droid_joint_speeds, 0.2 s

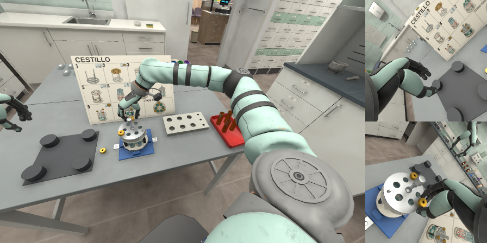R joints 84 62 -70 91 131 -67 -19, 542 -140 117, 0 -1 -100, 22 98 -1, 21, tips 11 23 105, 20 57 106, 5 56 105. L joints 119 63 -104 98 103 -54 60, 588 135 202, 0 0 -100, -94 34 0, 28, tips 13 -19 105, 20 -59 106, 5 -60 106. Torso joints 221. Base. Camera 141 -53 496, 52 -47 -71, -60 -79 9

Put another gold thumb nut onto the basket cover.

[0.02, -0.62, 0.25, -1.06, 1.25, -1.73, -1.56, 0.74, 0.001, -0.003, -0.005, 0.000, 0.000, 0.000, 0.000, 0.000, 0.000, 0.00, 0.01, 0.00, 0.01, 0.00, 0.00, 0.00, 0.66, 0.000, 0.000, 0.000, 0.000, 0.000, 0.000, 0.000, 0.000, 0.000, 0.000, 0.000, 0.000, 0.00]
